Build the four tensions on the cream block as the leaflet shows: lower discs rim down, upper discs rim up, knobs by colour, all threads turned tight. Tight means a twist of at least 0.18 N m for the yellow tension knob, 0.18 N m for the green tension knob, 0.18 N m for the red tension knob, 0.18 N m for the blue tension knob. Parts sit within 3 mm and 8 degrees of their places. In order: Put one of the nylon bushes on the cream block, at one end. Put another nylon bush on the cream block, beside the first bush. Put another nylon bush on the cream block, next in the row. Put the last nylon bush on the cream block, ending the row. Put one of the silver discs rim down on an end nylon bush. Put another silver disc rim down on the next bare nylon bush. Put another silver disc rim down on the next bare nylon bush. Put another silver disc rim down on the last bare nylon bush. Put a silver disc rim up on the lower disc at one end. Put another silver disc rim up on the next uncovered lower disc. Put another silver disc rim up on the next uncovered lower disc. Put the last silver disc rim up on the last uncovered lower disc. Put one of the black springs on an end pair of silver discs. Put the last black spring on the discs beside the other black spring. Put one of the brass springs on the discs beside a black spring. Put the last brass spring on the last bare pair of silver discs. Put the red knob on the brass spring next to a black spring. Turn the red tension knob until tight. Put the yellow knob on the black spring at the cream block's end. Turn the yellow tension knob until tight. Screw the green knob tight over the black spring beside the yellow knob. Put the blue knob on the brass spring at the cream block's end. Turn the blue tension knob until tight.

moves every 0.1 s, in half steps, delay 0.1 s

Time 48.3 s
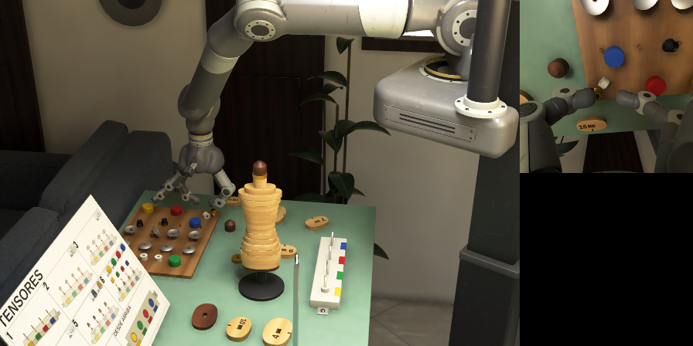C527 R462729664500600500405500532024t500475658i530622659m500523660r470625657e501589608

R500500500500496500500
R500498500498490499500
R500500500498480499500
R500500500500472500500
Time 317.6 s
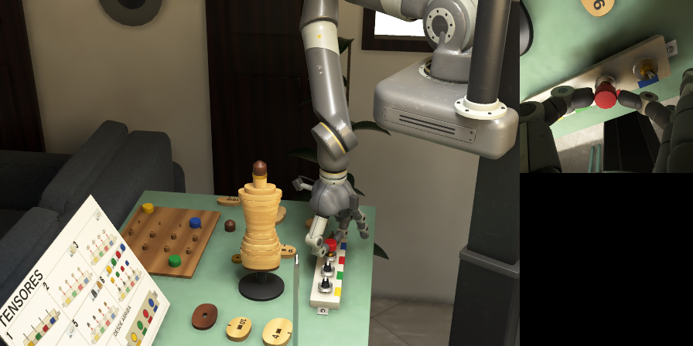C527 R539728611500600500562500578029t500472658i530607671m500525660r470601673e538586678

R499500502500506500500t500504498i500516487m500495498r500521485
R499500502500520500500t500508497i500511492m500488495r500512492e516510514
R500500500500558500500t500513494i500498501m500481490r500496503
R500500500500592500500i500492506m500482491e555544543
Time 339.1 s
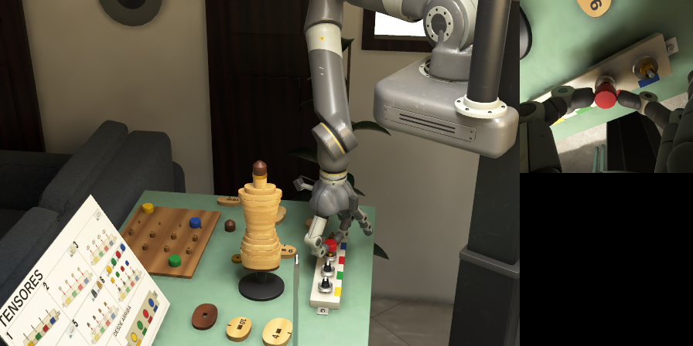C527 R539729611500600500567500574027t500473658i530617664m500523659r470618663e542590681

R500500500500606500500i500492506m500487494r500492506e561550537
R500500500500608500500t500510496i500493505r500492505
R499498502500608500500t500509496i500492505m500488495r500492505e563550527
R499498502500608500500t500508497i500492505m500489496r500492505
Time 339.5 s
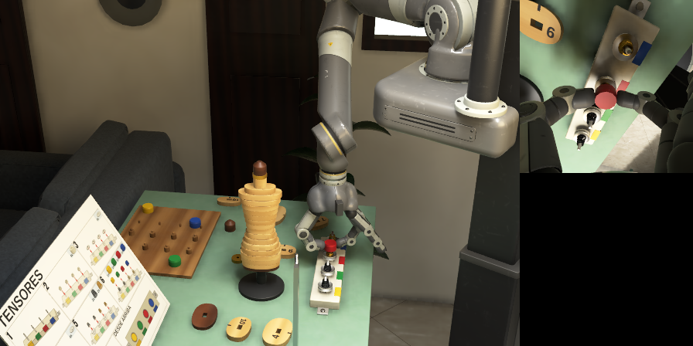C527 R539729611500600500600500508023t500475657i530611668m500522659r470612667e554600688

R499500502500606500500t500506497m500490496r500492505e561548520
R499500502500602500500t500505498i500495503m500492497r500492504
R499500502500602500500t500504498i500496502m500493497e554546509
R499500502502600501500t500503499m500495498r500496502e555550507
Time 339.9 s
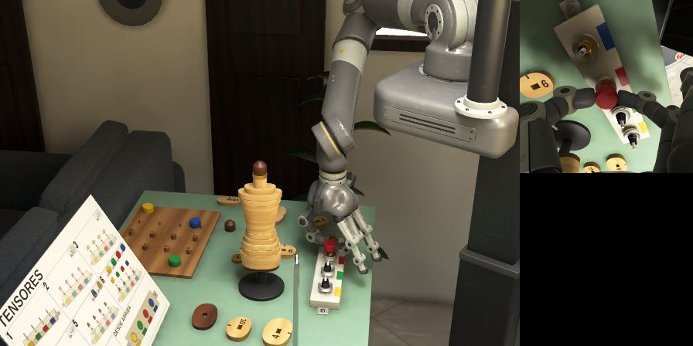C527 R539729611500600499574499433024t500475657i530604673m500523660r470602673e567610692

R499500502502566501500i500497501r500495502
R499500502500524500500i500497501
R499500502500504500500i500497501m500493497
Ri500496502m500492497
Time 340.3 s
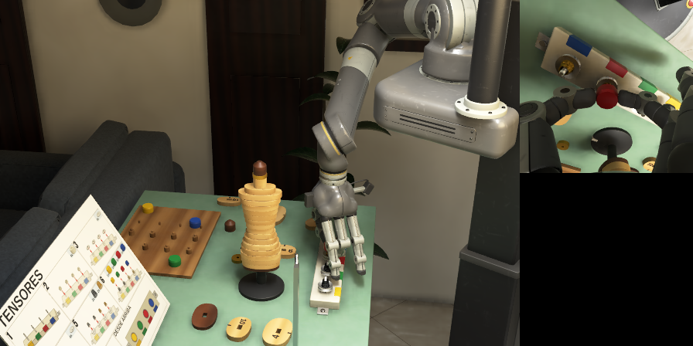C527 R539729611500600500533500405025t500475657i530599675m500524660r470595676e575617693

hold
Rm500493497
R500500500500494500500t500501500i500500499m500497499
R500500500500486500500t500499500i500502499m500501500
R499500502500454500500t500498500m500502500
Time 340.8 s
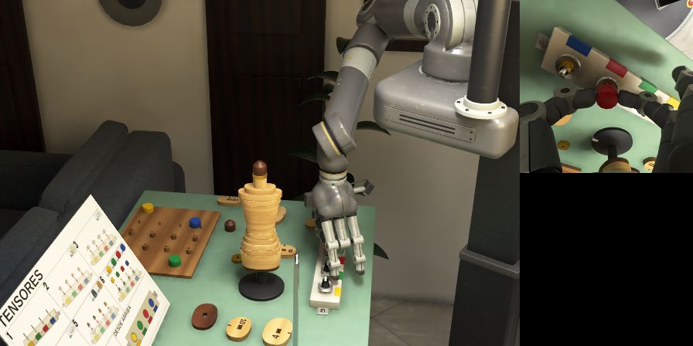C527 R539729611500600500533500406025t500475658i530595676m500524660r470594676e574617693

R500500500500418500500e463466497
R500500500500402500500
R500500500498396499500e450452491
R500500500498394499500t500499500i500503498r500504498
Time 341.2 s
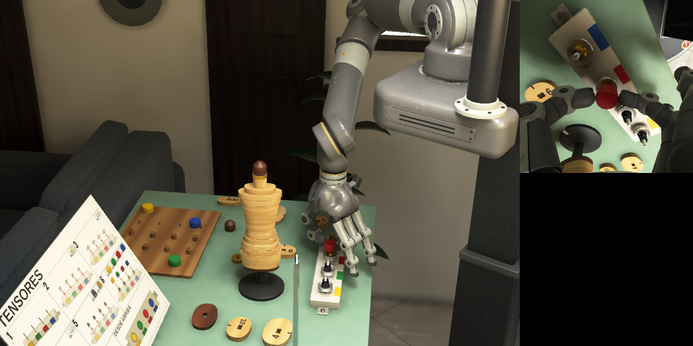C527 R539729611500600500577500436029t500473658i530598675m500526660r470594676e566610692

R500500500500394500500i500506497r500507497e443452482
R501500498500394500500i500506497r500507497
R501498498498394499500e446452474
R500498500500392500500
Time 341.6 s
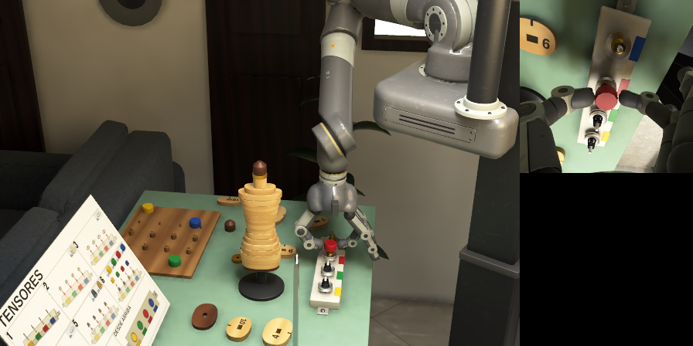C527 R539729611500600500599500513030t500473658i530602673m500526660r470600674e553599688

R502500501500392500500e440452461
R500500500498422499500
R500500500498468499500
R502498501500494500500
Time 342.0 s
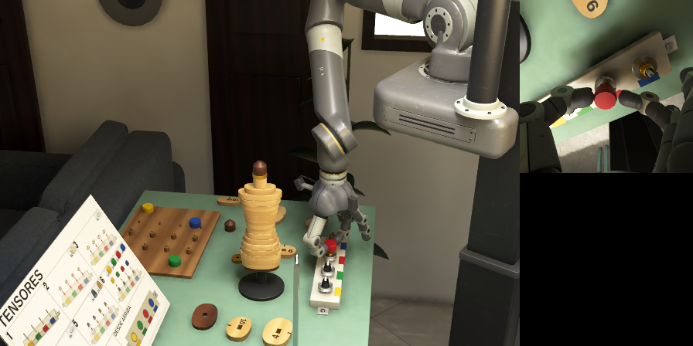C527 R539729611500600500564500577030t500472658i530604672m500526660r470601673e542590681

R502498501
R500500500i500508495m500499500r500508495
R500500500500504500500t500502499i500521485m500498499r500523484
R500500500500510500500t500507497i500515489m500490496r500517488
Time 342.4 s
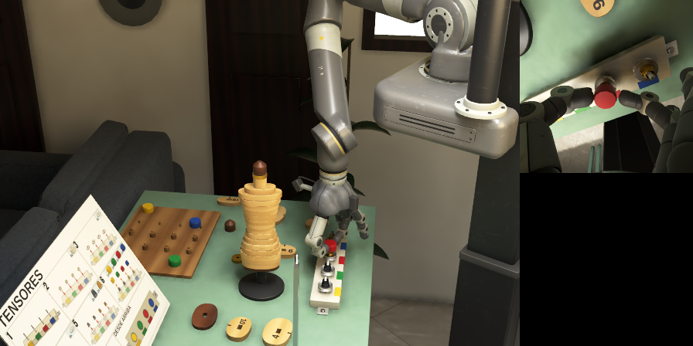C527 R539729611500600500562500579030t500472658i530605672m500526660r470602673e541589680

R500500500500538500500t500512495i500503498m500483492r500505497e524520517
R500500500500578500500t500514494i500492506m500480490r500492506
R500500500500602500500t500510495m500485493r500492506e560548539
R502500501500608500500t500510496i500492505r500492505
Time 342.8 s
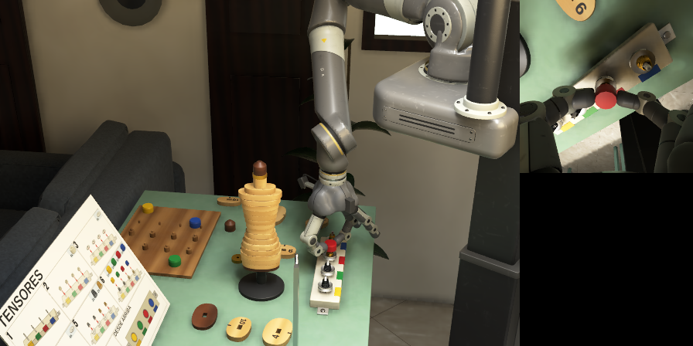C527 R539729611500600500584500555023t500475657i530616664m500522658r470616664e546593684

R499498502500608500500t500509496i500492505m500487494r500492505e566550530
R499498502500606500500t500508497i500492505m500488495r500492505
R499500502500606500500t500507497i500492505m500490496r500492505e559548519
R500500500502604501500t500506497i500492504m500491496r500492504e556550516
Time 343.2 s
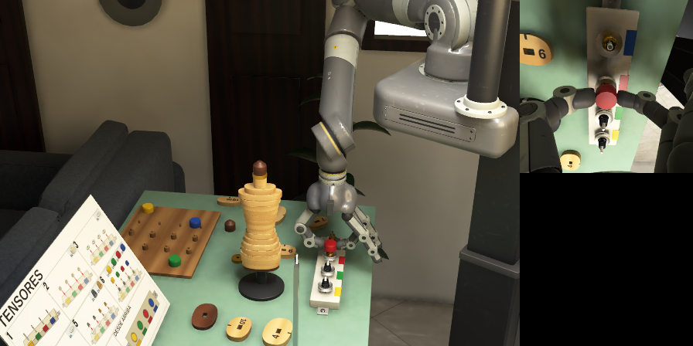C527 R539729611500600499597500475023t500475657i530606671m500522659r470606671e560604690

R500500500502602501500t500504498m500493497
R499500502500602500500i500496502m500494497r500496502e553546506
R499500502500582500500t500503499i500496502m500494498r500496502
R500500500500540500500
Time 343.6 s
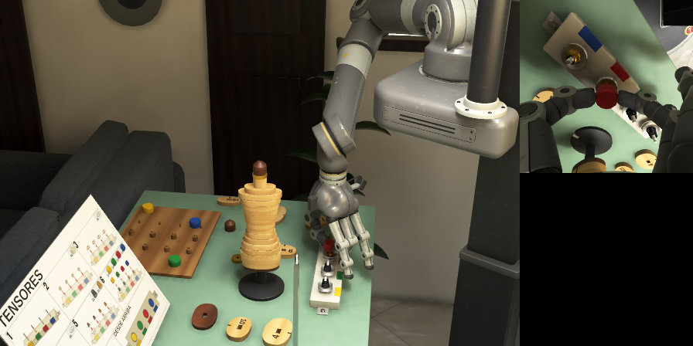C527 R539729611500600500549500413024t500475657i530598675m500523659r470598675e572615693

R500500500500510500500t500504499m500492497
hold
Ri500499500
R500500500500496500500t500502499m500495498
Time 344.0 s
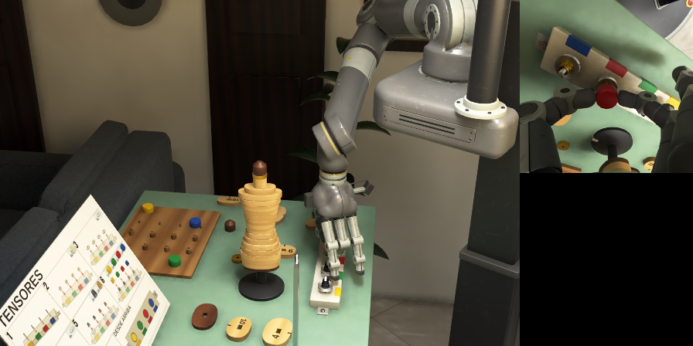C527 R539729611500600500532500405025t500475658i530595676m500523659r470595676e575617693

R500500500500492500500t500500499i500501500m500499500
R500500500500474500500t500498500i500501500m500501500e492492499
R499500502500442500500m500502500
R499500502500418500500e461464497
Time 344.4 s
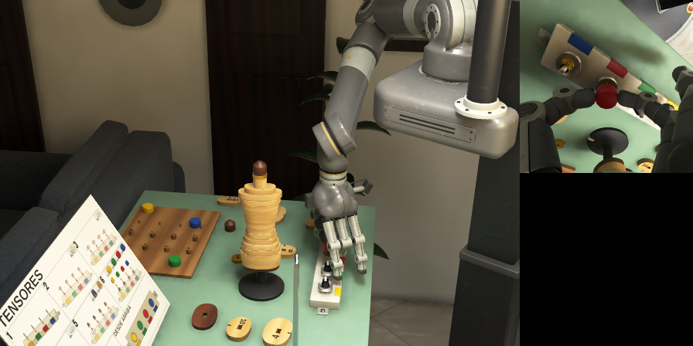C527 R539729611500600500542500409026t500474658i530596676m500524660r470595676e573616693

R500500500500412500500
R502500501500412500500e457462491
R500500500500412500500
R501500498500412500500m500499500e452462485
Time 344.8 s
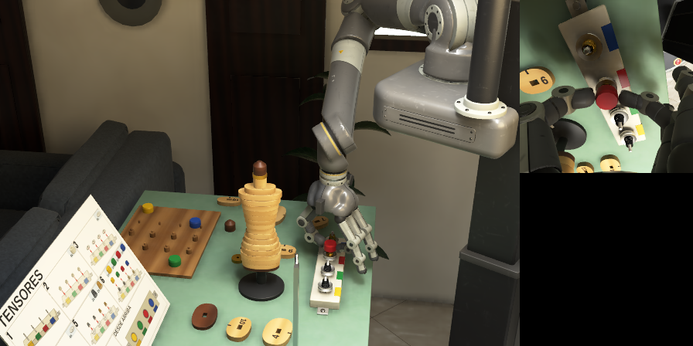C527 R539729611500600500588500453029t500473658i530596676m500526660r470595676e564608692

R501498498500410500500
R500498500498410499500e456456482
R500500500498412499500
R500500500500430500500
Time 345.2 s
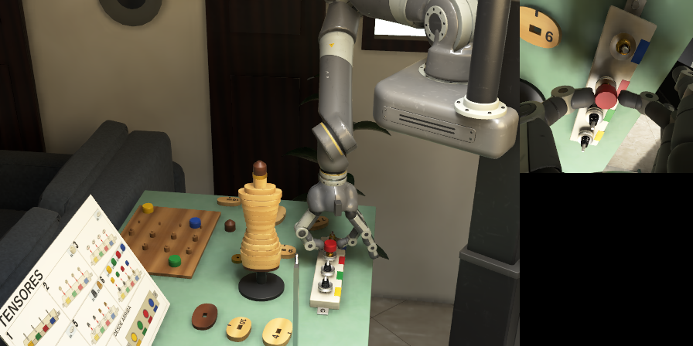C527 R539729611500600500598500521029t500473658i530596676m500525660r470595676e553599688

R502500501500466500500e480486491
R500498500500492500500
hold
Rt500500499
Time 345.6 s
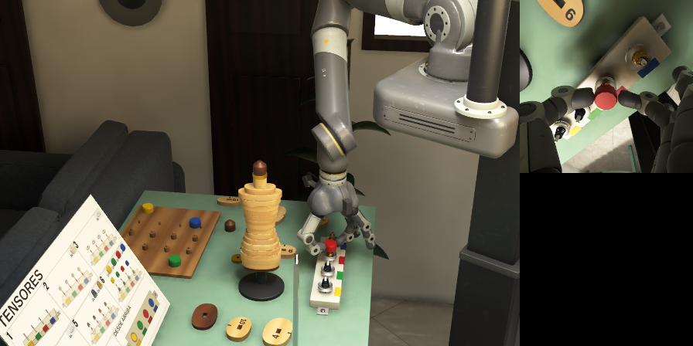C527 R539729611500600500586500551029t500473658i530596676m500525660r470595676e547594685

R501500498500504500500t500501500i500529481m500499500r500529481
R503500499500508500500t500505498i500525484m500493497r500526484
R503500499500526500500t500509496i500515491m500486494r500516490e521516514
R500500500500558500500t500512495m500483492r500495503
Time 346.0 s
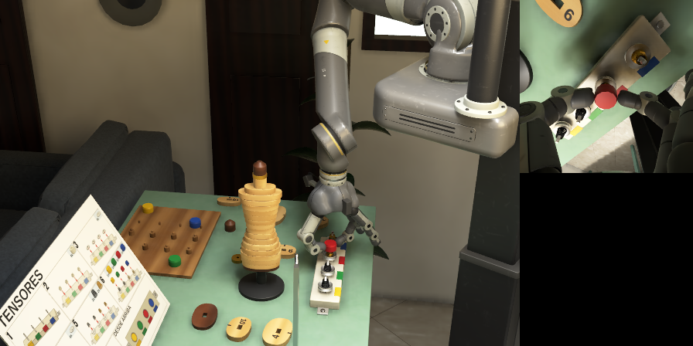C527 R539729611500600500587500549027t500473658i530616665m500524659r470615665e548595685

R502498501500582500500t500510495i500495504m500485493r500492506e550536526
R500498500500588500500t500510496i500494504m500486494r500492505
R500500500500588500500t500509496i500494504m500488495r500492505e550540520
R500498500500588500500t500508497i500495503m500489496r500492505
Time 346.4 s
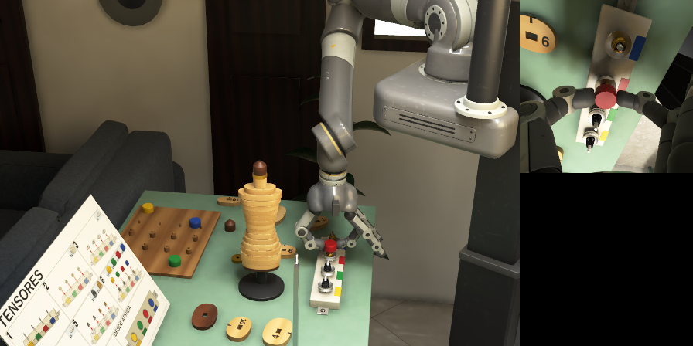C527 R540729611500600500600500495023t500475657i530613667m500522659r470611668e557602689

R502498501500588500500t500507497i500494503m500491496r500492505e550540514
R502500501500588500500t500505498i500494504m500492497r500492504
R500500500500590500500t500504498i500493504m500493497e549542507
R500500500502590501500t500504499i500493504m500494498
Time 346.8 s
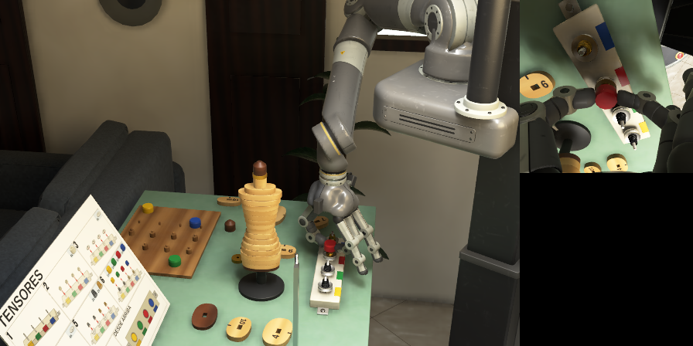C527 R540729611500600499574499433024t500475657i530606671m500522659r470601674e568611692

R502500501502570501500t500503499i500497502m500495498r500496502e535534502
R500500500500534500500i500497501
Rm500495498
Ri500499500r500499500
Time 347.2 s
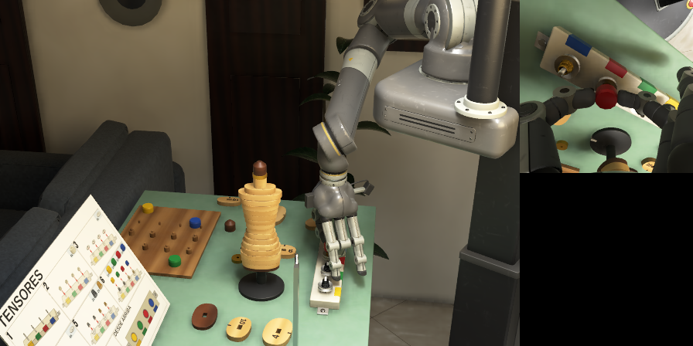C527 R539729611500600500533500406024t500475658i530601674m500523660r470596676e575618693

Ri500498501
R502500501500498500500t500502500m500497499
R502500501500492500500t500501500i500499500m500499500
R500500500500474500500t500499500i500501500m500501500
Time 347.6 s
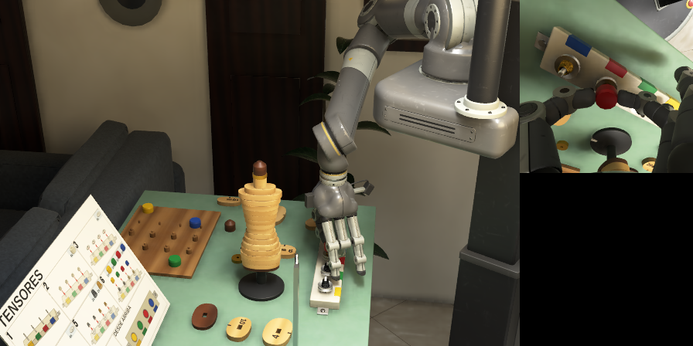C527 R540729611500600500534500406025t500475658i530597675m500523660r470595676e575618693

R500500500500442500500t500498500m500502500e473476499
R500500500500418500500
R500500500500410500500e455460495
R500500500500410500500
